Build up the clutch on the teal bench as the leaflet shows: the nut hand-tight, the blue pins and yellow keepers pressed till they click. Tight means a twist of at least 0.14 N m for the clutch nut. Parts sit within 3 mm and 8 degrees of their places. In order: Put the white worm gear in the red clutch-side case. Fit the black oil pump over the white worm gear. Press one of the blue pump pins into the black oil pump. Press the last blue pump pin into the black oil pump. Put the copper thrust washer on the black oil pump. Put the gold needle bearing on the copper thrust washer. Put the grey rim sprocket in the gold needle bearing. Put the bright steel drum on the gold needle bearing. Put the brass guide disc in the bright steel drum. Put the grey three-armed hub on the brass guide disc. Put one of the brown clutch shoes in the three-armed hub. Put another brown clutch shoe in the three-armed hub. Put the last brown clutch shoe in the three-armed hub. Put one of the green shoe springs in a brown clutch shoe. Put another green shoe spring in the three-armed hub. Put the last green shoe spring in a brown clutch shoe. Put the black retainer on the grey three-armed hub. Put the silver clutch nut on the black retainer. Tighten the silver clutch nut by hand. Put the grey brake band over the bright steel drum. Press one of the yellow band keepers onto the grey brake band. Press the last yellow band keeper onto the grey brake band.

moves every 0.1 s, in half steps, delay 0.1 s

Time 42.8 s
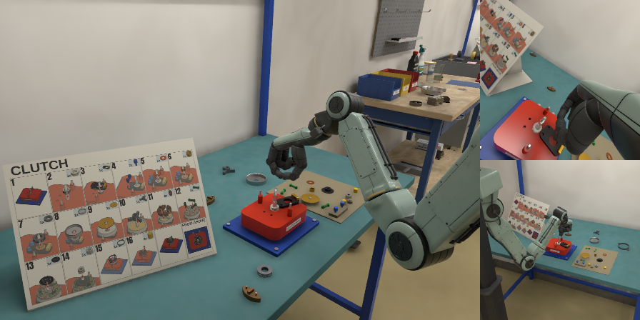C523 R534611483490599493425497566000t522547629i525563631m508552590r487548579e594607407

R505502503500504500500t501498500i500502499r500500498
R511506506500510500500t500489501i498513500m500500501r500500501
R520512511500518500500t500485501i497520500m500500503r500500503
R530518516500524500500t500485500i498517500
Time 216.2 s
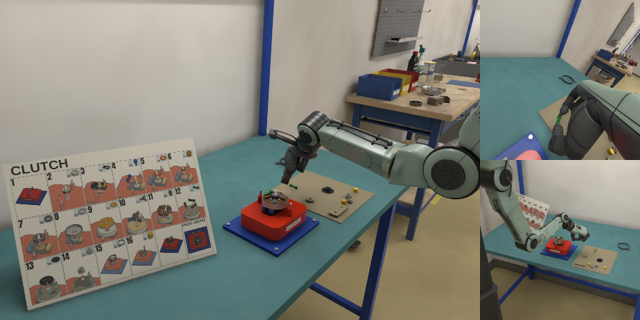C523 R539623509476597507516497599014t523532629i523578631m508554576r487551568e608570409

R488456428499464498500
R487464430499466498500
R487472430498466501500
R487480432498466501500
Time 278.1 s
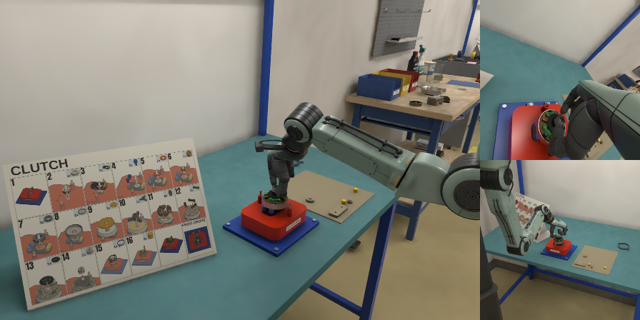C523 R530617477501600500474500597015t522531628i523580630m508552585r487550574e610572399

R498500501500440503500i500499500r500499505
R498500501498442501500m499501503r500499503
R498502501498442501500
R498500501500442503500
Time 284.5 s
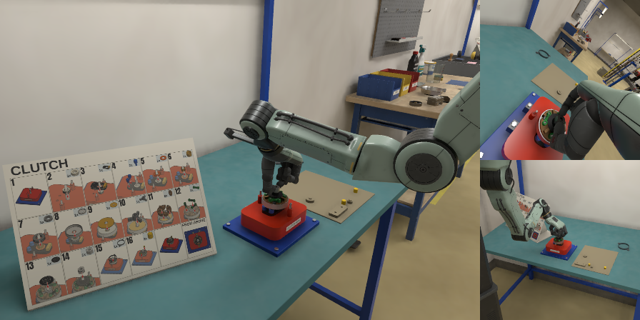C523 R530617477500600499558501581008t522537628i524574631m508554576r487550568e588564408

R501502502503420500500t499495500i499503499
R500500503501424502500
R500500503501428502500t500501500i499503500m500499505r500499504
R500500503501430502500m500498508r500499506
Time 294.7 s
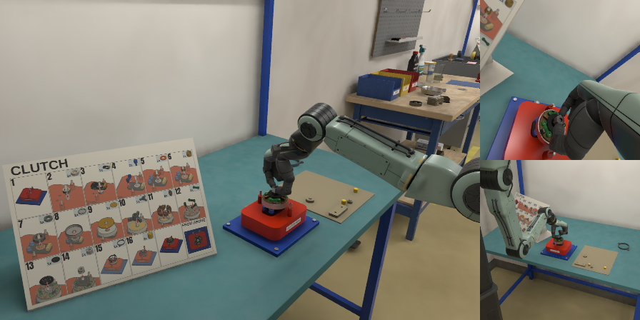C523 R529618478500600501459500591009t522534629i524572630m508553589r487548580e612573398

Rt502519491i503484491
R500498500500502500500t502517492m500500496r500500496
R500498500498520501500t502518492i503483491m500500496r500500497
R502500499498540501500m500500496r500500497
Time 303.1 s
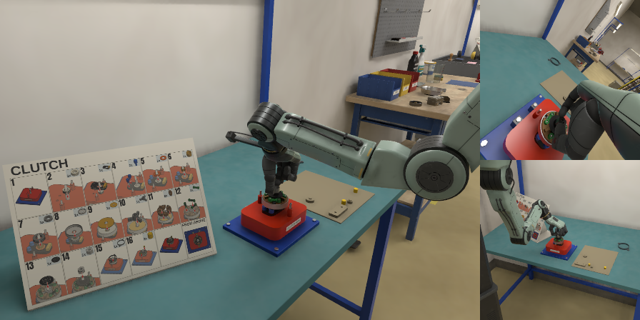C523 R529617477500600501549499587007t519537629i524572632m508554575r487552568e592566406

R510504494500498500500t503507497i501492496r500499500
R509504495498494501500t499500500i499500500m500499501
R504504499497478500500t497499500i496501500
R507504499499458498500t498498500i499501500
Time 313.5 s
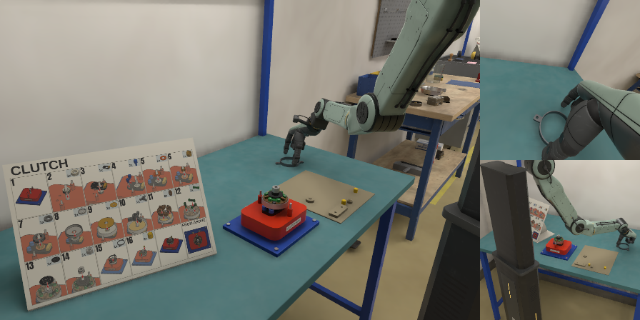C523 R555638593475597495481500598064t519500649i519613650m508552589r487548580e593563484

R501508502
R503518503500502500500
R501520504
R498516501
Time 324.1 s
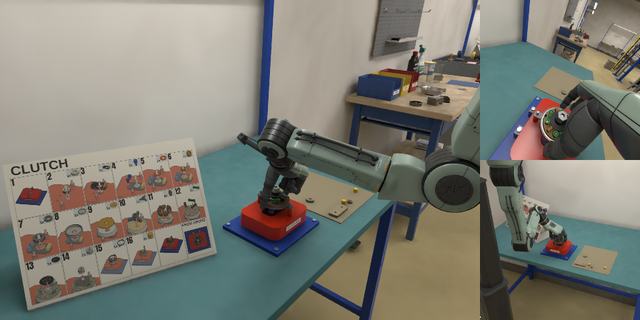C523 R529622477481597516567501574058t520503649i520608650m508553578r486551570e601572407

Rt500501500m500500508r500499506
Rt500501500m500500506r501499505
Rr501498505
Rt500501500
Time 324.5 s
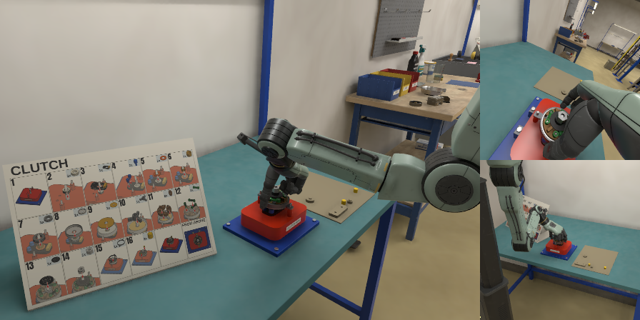C523 R529622477481597516567501574057t519504649i520608650m508552589r487549578e601572407

hold
R500498500
R500490500
R500480500
R500464500
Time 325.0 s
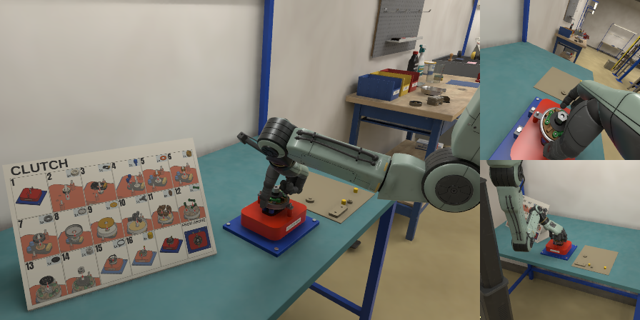C523 R529620477481597516567501574056t519504649i520608650m508552589r487548580e601572407

R503450503t500502500i499497500
R516436513499496498500t500505500i499494500
R535432525497492497500t500507498i500491494
R551450538496488495500t500509493i501490489
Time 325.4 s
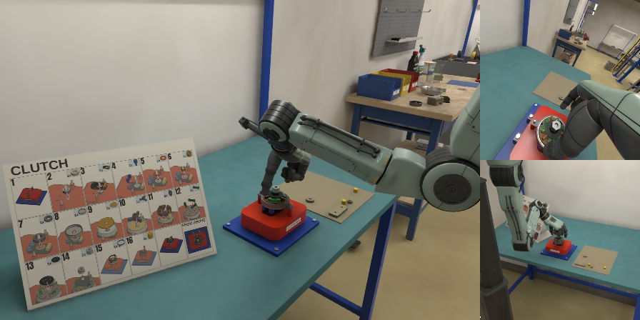C523 R532608478481597515565501576051t520507649i519603650m508552589r487548580e602572407

R563474546498486494500t501511485i502491484
R571504552498486494500t502510482i502491486
R575524557498484494500t502508487i502491492
R577534555498482491500t501508494i501491497
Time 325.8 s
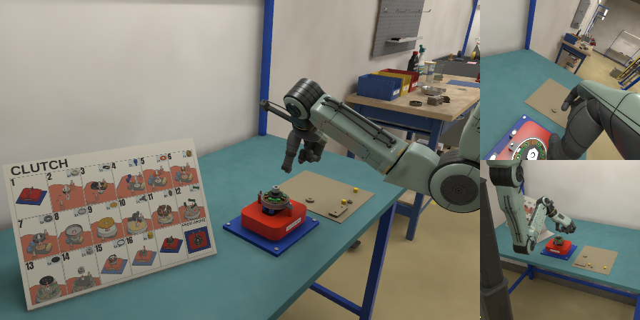C523 R546604489484598510557501582030t521521632i522589632m508552589r487548580e609574407

R577536555499484493500t500509499i501490500
R577536555499484493500t500509500i500495500
R577536555501484492500i500495500
R577538555501484492500t500501500i500498500
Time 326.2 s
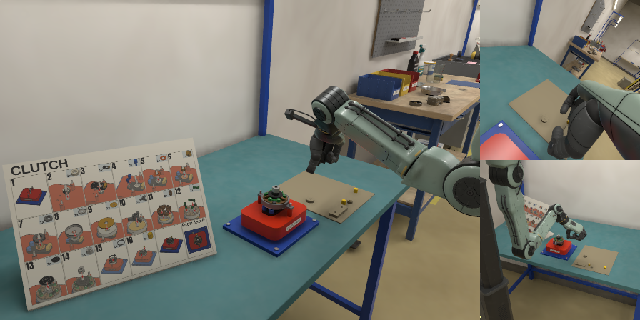C523 R563612502488599506545500589015t522532629i523579631m508552589r487548580e616574405

R577536555499484493500t500500499
R577536555499484493500t500501500
R575536557502484493500t500500499i500498499
R575536557502482493500t501502499i501496498m500500499r500500499
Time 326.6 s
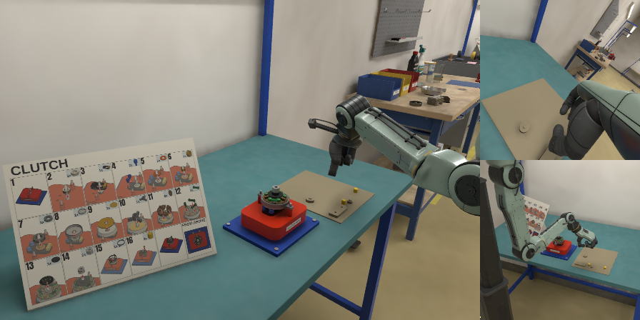C523 R578619513492600503534500594013t522533629i523578631m508552589r487548580e617574406

R577536555501482492500t500502500i500500499m499500501r499500500
R577538555501484492500t500502500i500499500m499500500
R571542552502486493500i500502501m500500501r500500501
R556550541503488495500i500501501
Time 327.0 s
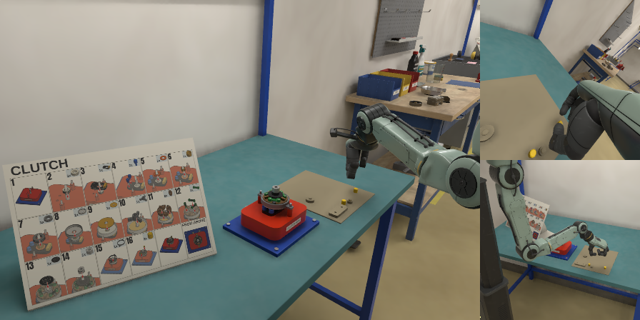C523 R597628527498600502520499598010t522535628i524576630m508552589r486548579e619574413

R538554526502492496500
R517544514
R504530505
R499516498t500500501
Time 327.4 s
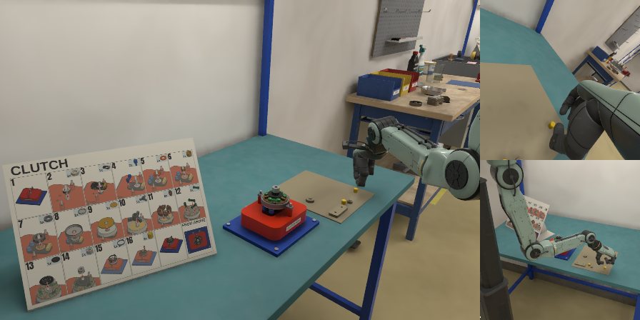C523 R604637532500600502515498599010t522536628i524577630m508552590r487548580e619573416

R499506498502500499500
hold
hold
hold
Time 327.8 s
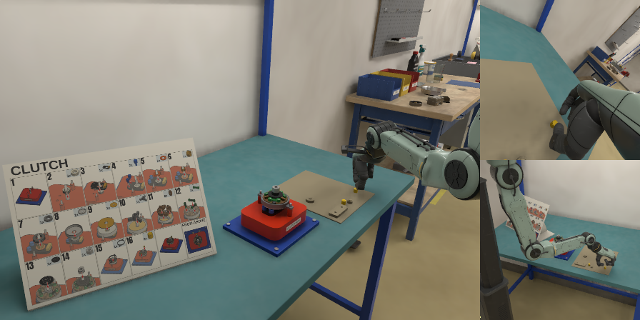C523 R604640532501600503515497599010t522535629i524577630m508552590r487548580e619573416

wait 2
R502508499
R503518500501500502500
R501520502
R498516501
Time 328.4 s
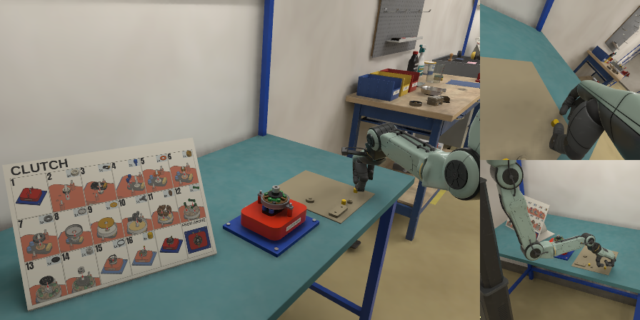C523 R605642532500600503515497599010t522535629i524577630m508552590r487548580e619573416

hold
R500502500
hold
Rt500503500i500497500
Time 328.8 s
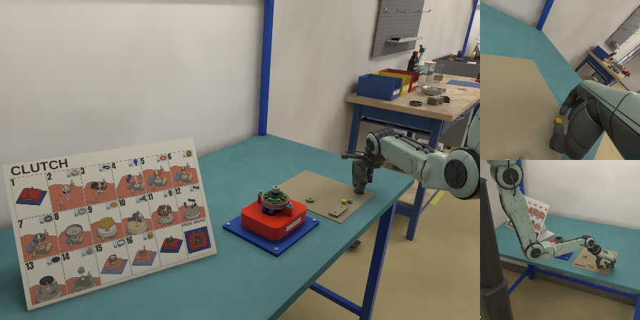C523 R605644532500600503515497599010t522536629i524577630m508552590r487548580e619573416

Rt500505500i500495500
hold
Ri500495500
Ri501495500
Rt500501500i501495500
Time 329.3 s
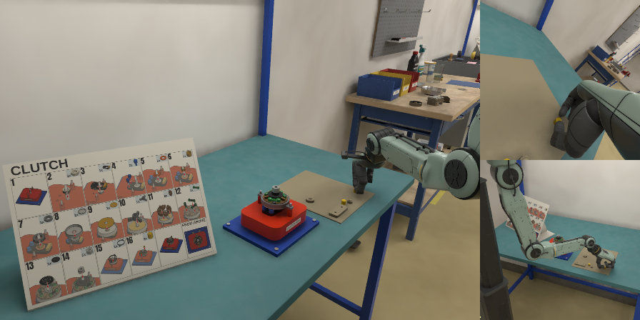C523 R605644532500600503515497599003t522540629i524572631m508552589r487548580e619573416

Rt500503500i501495500
Rt500504500i500495500
Rt500501499i500499499
Rt501503497i501497497m500500498r500500498
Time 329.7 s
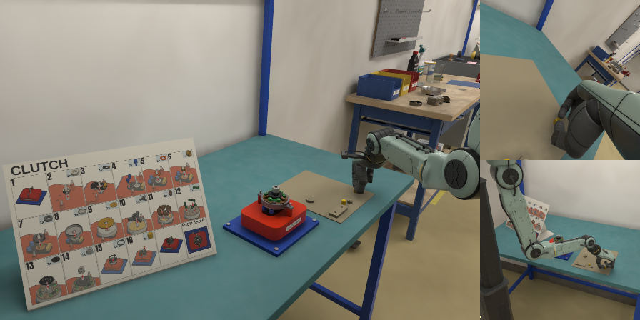C523 R604644532500600503515497599000t522541630i524567632m508552589r487548580e619573416

Rt501505496i501495496m500499496r500500496
Rt501506497
Ri501494497m500500496r500500496
Rm500500496r500500497
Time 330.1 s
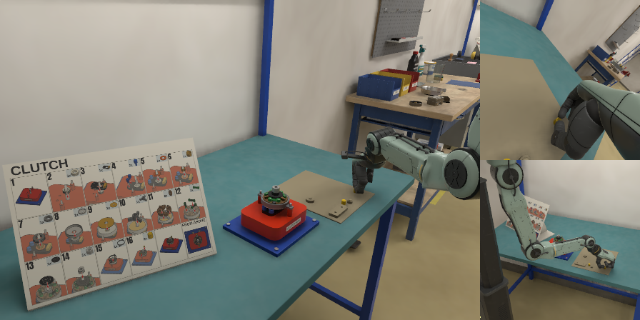C523 R605644532500600503515497599000t522541629i525567630m508551586r487548576e619573416

Rm500500496r500500497
Rm500500496r500501497
hold
R500496500m500500496r500501497
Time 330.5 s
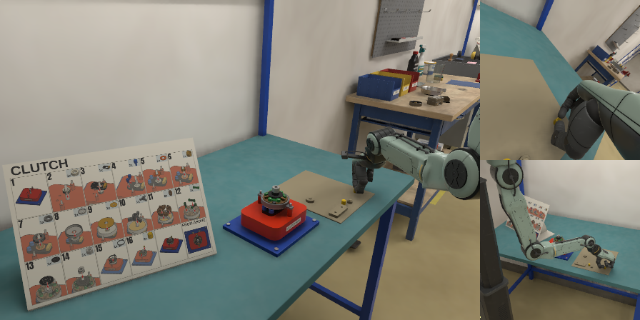C523 R605644532500600503515497599000t522541629i525567631m508552581r487548573e619573416

R500488500
R499480498m500501497r500501497
R499476498
R492466491
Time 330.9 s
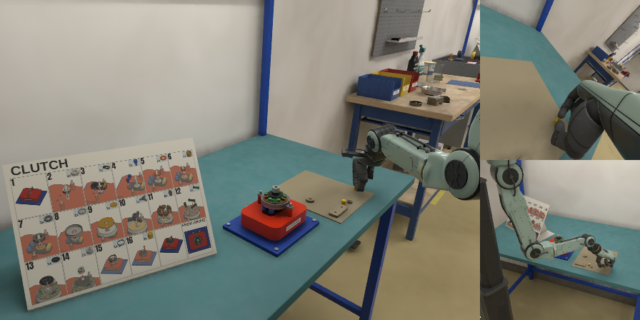C523 R604641532500600503515497599000t522541629i525567631m508552577r487550570e619573416

R476452478m500502499r500502499
R458450460
R439458441
R427468431
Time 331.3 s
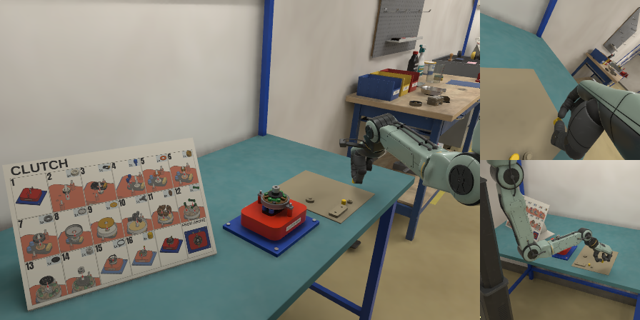C523 R598631525500600504515496599001t522541629i525567631m508554576r487552568e619574408

R423474429
R423476429
R425476428
R425474428
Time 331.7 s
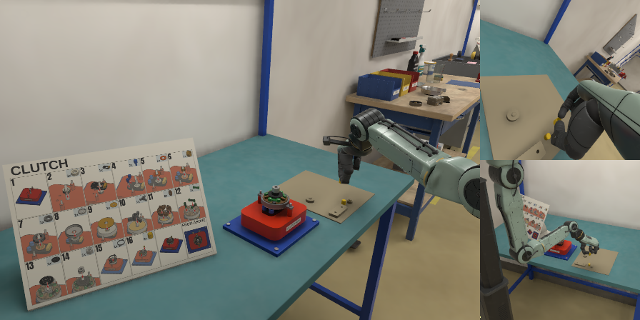C523 R581624509500600504515496599001t522541629i525567631m508554576r487552568e621575400

R425474428
R423474429
R423474429
R423476429
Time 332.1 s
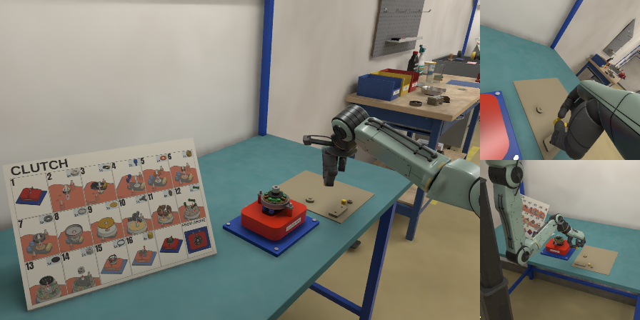C523 R564618493500600504515496599001t522541629i525567631m508554576r487552568e622575397

R423474429
R423476429
R426480432
R438494443
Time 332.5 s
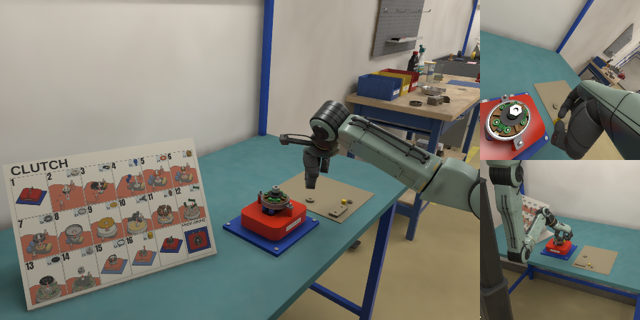C523 R548613477500600505515496599001t522541629i525567631m508554576r487552568e618575399

R454518458
R472530477
R489528491
R497518497
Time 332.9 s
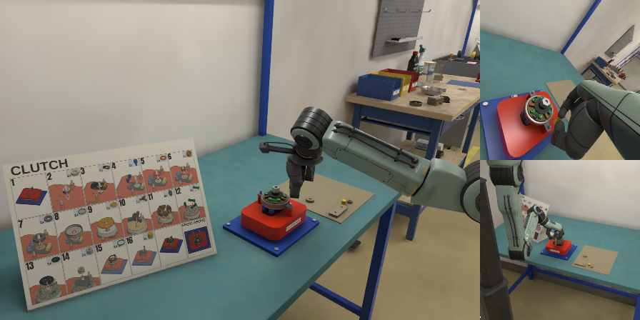C523 R539617469500600504515496599001t522541629i525567631m508554576r487552568e616575400

hold
R500502500
hold
hold
hold
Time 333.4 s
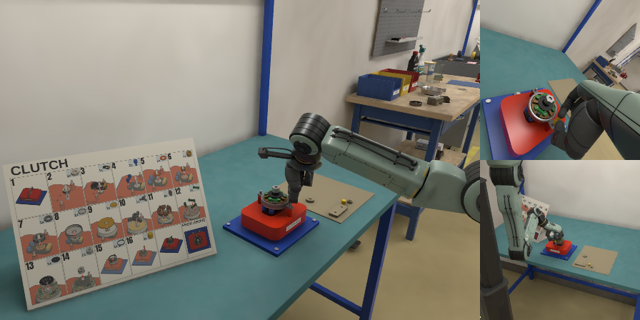C523 R539618469500600503515497599001t522541629i525567631m508554576r487552568e616575400

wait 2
R500506500
R501514502
R501518502
R501518502
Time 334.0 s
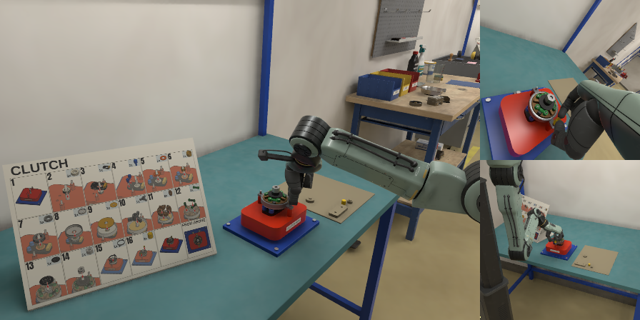C523 R539621469500600503515497599001t522541629i525567631m508554576r487552568e617575400

hold
R502502499
hold
R500500500
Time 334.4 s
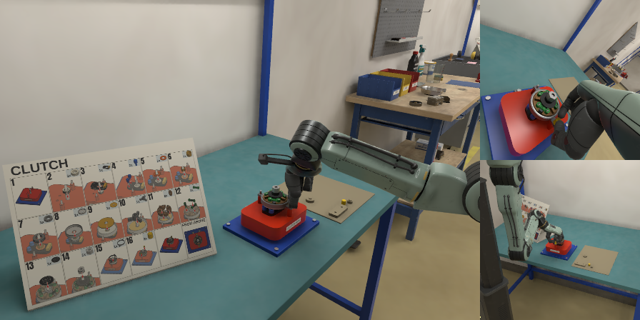C523 R540622469500600503515497599001t522541629i525567631m508554576r487552568e617575400

Rt501507497i501493496
R500504500t501509496i501491495
R500510500
R500514500i502491495
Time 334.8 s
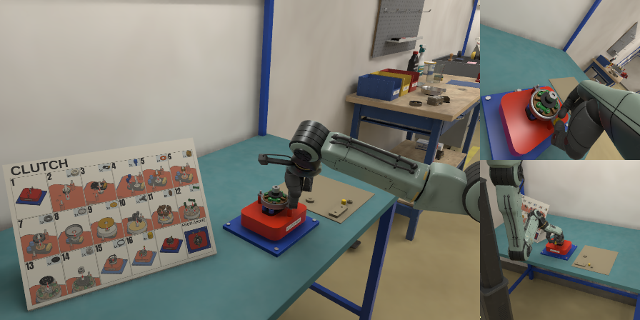C523 R540622469500600504515497599001t522541628i525567630m508554576r487552568e617575400

R500518500499500498500
R500518500
hold
R500510500
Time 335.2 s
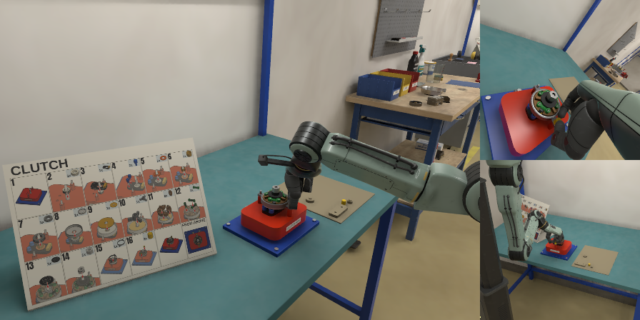C523 R540623469500600503515497599001t522540628i525567630m508554576r487552568e617575400

R500502500
R500498500
R500494500
hold
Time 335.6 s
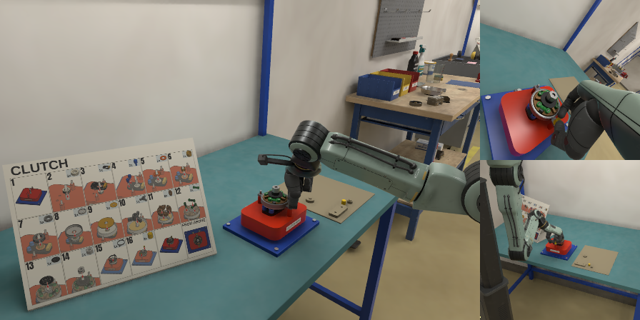C523 R540623469501600503515497599001t522541629i525567631m508554576r487552568e617575400

R500494500
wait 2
Rt501505498i501495497
Rt500500499i500501500
Rt500499500
hold
Rt500498499i500502500
Rt500498499i500502500
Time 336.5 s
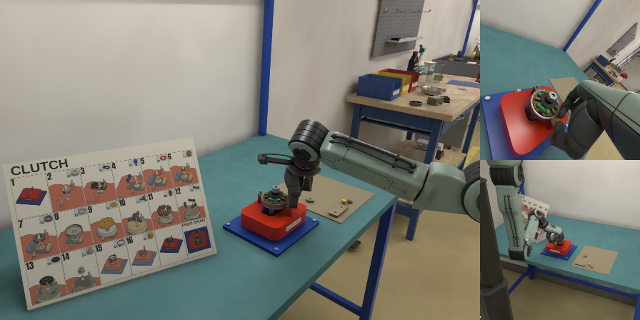C523 R540622469501600503515497599002t522540630i525568631m508554576r487552568e616575400

Rt500494500i499505500m500500501r500500501
Rt500496500i499507500m500499506r500498505
Rt500499500i499505500m500499507r500499506
Rt500502500m500500507r500499506
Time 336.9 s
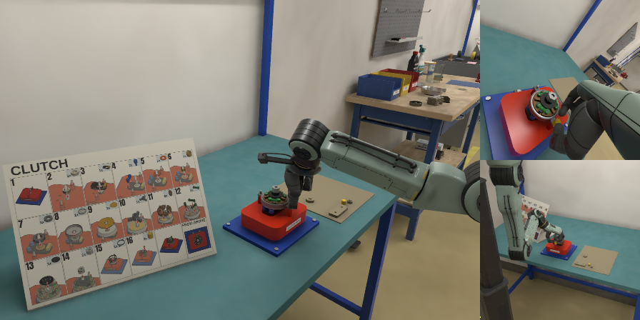C523 R540622469500600503515497599009t522535629i524574631m508554579r487551571e616575400

Rt500502500m500500507r500499506
Rm500499506r500498505
Rm500499505r500498504
hold
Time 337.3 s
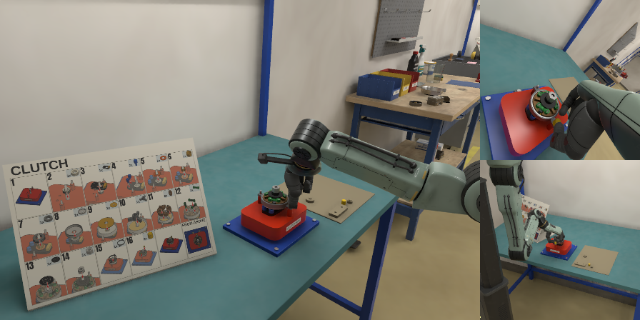C523 R540622469500600503515497599007t522537629i524575631m508552588r487549578e616575400

hold
R500490500
R504478502500498500500t500499500i499502500
R513466512500494500500t500498500
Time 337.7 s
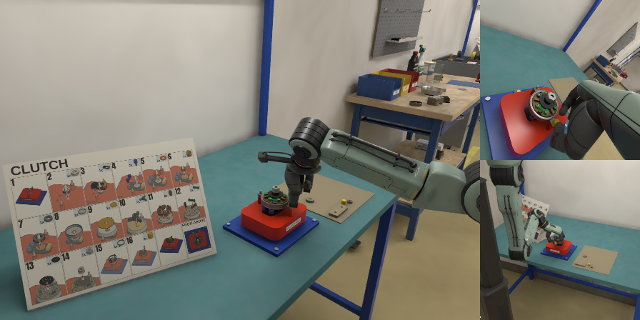C523 R540619469500600503514497599008t522537629i524575631m508552590r487548579e617575400

R527464522500490500500
R545484537500484500500
R560510551500480500500
R567526556500476500500
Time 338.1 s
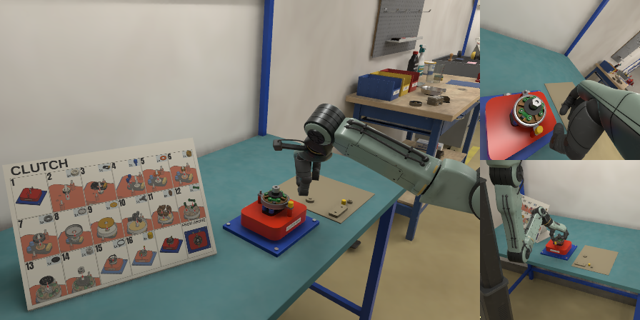C523 R549616477500600502503498600010t522536629i523577631m508552590r487548579e622575397

R569532559501474502500
R569534559503476500500
R568534558503476500500
R568532558503476500500
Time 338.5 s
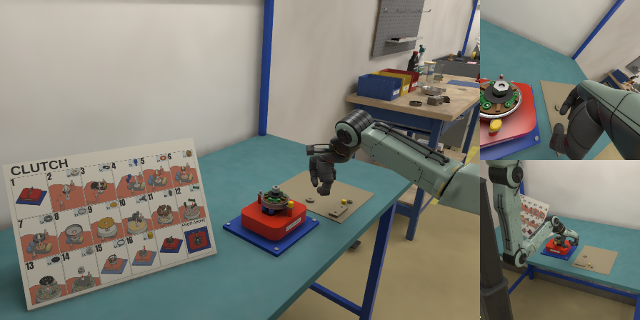C523 R564623490499600502483498598010t522535629i523577631m508553590r487548579e626575392

R568532558503476500500
R568534558502476499500
R569534559502476499500
R565536557501478502500
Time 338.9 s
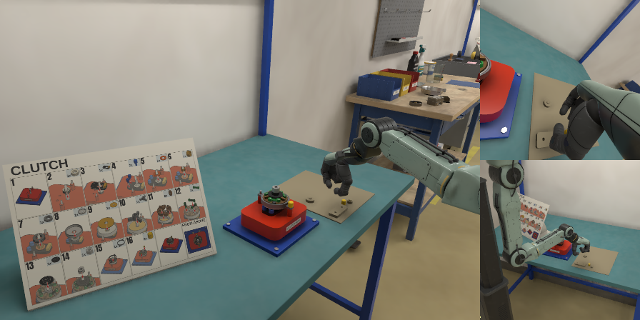C523 R579631504499600502464498593010t522535629i523577631m508553590r487548579e623575395

R554540548501482502500
R540536534502486499500
R523528517502492499500
R510518505
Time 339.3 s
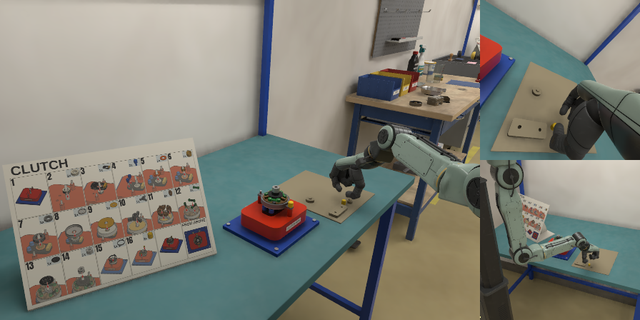C523 R588638511498600502454497589010t522535629i523577631m508553590r487548579e622575401

R503508500502500499500
hold
hold
hold
